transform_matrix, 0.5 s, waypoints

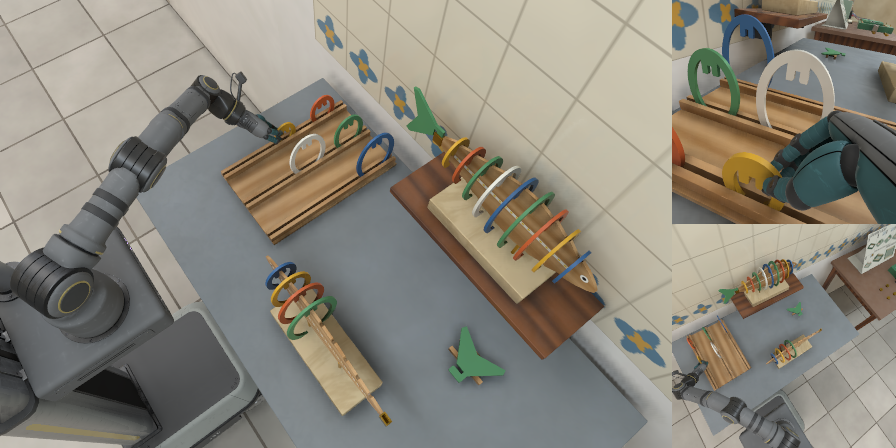R 638 195 72, 60 0 -80, 0 -100 0, 2, tips 13 32 104, 17 47 106, 4 48 105. Base. Camera 301 -536 1145, 25 35 -90, 80 -59 -1
matrix: 0.796 -0.004 0.605 0.638 -0.006 -1.000 0.000 0.195 0.605 -0.003 -0.796 0.072; gripper: 0.002; thumb: 0.013 0.032 0.104; index: 0.017 0.047 0.106; middle: 0.004 0.048 0.105
base: 0.000 0.000 0.000

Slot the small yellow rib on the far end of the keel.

matrix: 0.796 -0.004 0.605 0.629 -0.006 -1.000 0.000 0.180 0.605 -0.004 -0.796 0.163; gripper: 0.000; thumb: 0.014 0.040 0.102; index: 0.017 0.042 0.104; middle: 0.004 0.046 0.104
